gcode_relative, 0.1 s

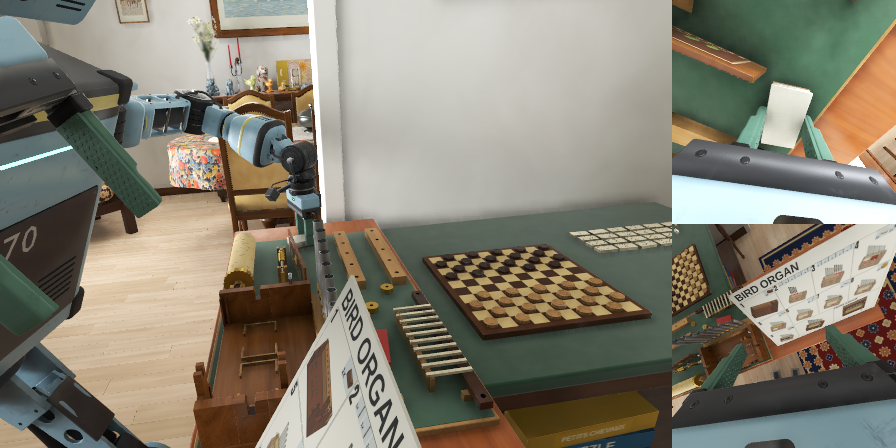R 402 -294 365, 49 11 -87, 3 -99 -11, 110. L 388 508 30, 0 0 -100, -48 88 0, 47. Base. Camera 561 -511 453, -8 93 -36, 100 7 -5

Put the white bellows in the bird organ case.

T2 G91 G1 X0.0 Y-0.1 Z4.5 A0.0 B0.0 C0.2 S36.9
